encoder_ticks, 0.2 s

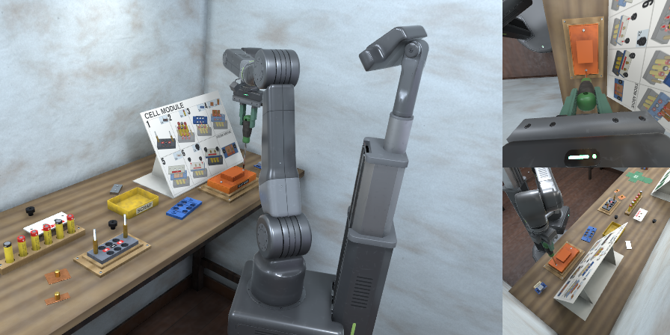R joints 61 29 61 0 89 52, 257 -492 1046, 0 0 -100, 92 -39 0, 31. Torso joints 342. Base. Camera 15 1059 1587, 12 -90 -41, -98 -17 8
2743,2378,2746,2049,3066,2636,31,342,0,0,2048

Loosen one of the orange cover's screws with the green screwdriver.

2743,2378,2746,2048,3067,2955,22,342,0,0,2048
